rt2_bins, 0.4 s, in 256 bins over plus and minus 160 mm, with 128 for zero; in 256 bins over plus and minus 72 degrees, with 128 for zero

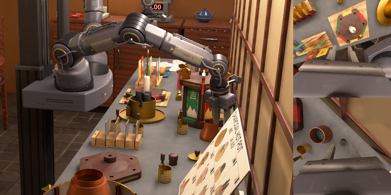R 662 -298 102, 14 15 -98, 71 -70 -1, 46. L 292 343 260, 0 0 -100, -42 -91 0, 37. Base. Camera 579 -1893 651, -12 95 -28, 99 13 4

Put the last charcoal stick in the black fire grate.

0 130 126 124 128 128 128 149 128 128 128 128 128 128 170 128 128 128
